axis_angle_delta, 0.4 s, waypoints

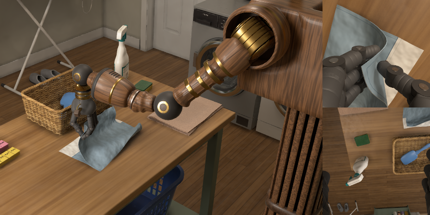R 673 31 568, 0 0 -100, 0 100 0, 126, tips 0 -75 145, 23 74 147, 0 74 147, -23 74 147. L 585 480 102, -9 11 -99, 90 44 -4, 1, tips 0 10 144, 23 -4 146, 0 -8 147, -23 -6 146. Camera -537 1539 1129, 51 -70 -51, -79 -61 5

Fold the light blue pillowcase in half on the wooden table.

right position: -0.1 0.0 0.0
left position: 4.0 1.2 -5.4; rotation: 0.78 0.01 0.63 4.4; gripper: 0.0; thumb: 0.0 -0.5 -0.2; index: 0.0 0.2 -0.1; middle: 0.0 0.4 -0.2; ring: 0.0 0.2 -0.1
